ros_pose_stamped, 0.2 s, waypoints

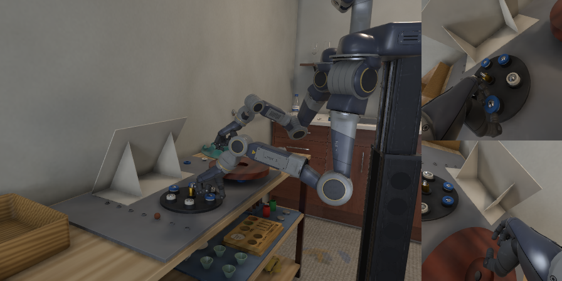R 489 -152 138, -1 -1 -100, 100 2 -1, 10, tips 18 29 106, 18 65 108, 6 43 74, -10 40 66, -22 39 60. L 495 144 36, 0 0 -100, -99 15 0, 25, tips 16 -19 106, 16 -74 108, 6 -43 69, -9 -41 61, -22 -40 56. Base. Camera 269 1132 455, 22 -96 -20, -97 -22 1
right_pose: {position: {x: 0.4889, y: -0.1522, z: 0.1384}, orientation: {x: -0.700, y: -0.714, z: 0.007, w: 0.002}}
right_gripper: {position: 0.0101}
right_thumb: {thumb_x: 0.0176, thumb_y: 0.0291, thumb_z: 0.1062}
right_index: {index_x: 0.0176, index_y: 0.0652, index_z: 0.1080}
right_middle: {middle_x: 0.0065, middle_y: 0.0432, middle_z: 0.0737}
right_ring: {ring_x: -0.0100, ring_y: 0.0404, ring_z: 0.0662}
right_little: {little_x: -0.0216, little_y: 0.0393, little_z: 0.0598}
left_pose: {position: {x: 0.4954, y: 0.1439, z: 0.0360}, orientation: {x: 0.651, y: -0.759, z: 0.000, w: 0.000}}
left_gripper: {position: 0.0248}
left_thumb: {thumb_x: 0.0164, thumb_y: -0.0188, thumb_z: 0.1062}
left_index: {index_x: 0.0164, index_y: -0.0738, index_z: 0.1077}
left_middle: {middle_x: 0.0062, middle_y: -0.0435, middle_z: 0.0693}
left_ring: {ring_x: -0.0095, ring_y: -0.0405, ring_z: 0.0612}
left_little: {little_x: -0.0217, little_y: -0.0403, little_z: 0.0557}
base: {forward: 0.0000, left: 0.0000, turn_left: 0.000}

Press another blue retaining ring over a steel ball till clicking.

right_pose: {position: {x: 0.4889, y: -0.1521, z: 0.1384}, orientation: {x: -0.700, y: -0.714, z: 0.007, w: 0.002}}
right_gripper: {position: 0.0103}
right_thumb: {thumb_x: 0.0176, thumb_y: 0.0296, thumb_z: 0.1065}
right_middle: {middle_x: 0.0065, middle_y: 0.0431, middle_z: 0.0735}
right_ring: {ring_x: -0.0100, ring_y: 0.0405, ring_z: 0.0662}
right_little: {little_x: -0.0213, little_y: 0.0389, little_z: 0.0595}
left_pose: {position: {x: 0.4944, y: 0.1438, z: 0.0464}, orientation: {x: 0.651, y: -0.759, z: 0.000, w: 0.000}}
left_gripper: {position: 0.0252}
left_thumb: {thumb_x: 0.0159, thumb_y: -0.0193, thumb_z: 0.1067}
left_index: {index_x: 0.0159, index_y: -0.0743, index_z: 0.1077}
left_middle: {middle_x: 0.0062, middle_y: -0.0436, middle_z: 0.0731}
left_ring: {ring_x: -0.0095, ring_y: -0.0395, ring_z: 0.0642}
left_little: {little_x: -0.0215, little_y: -0.0404, little_z: 0.0569}
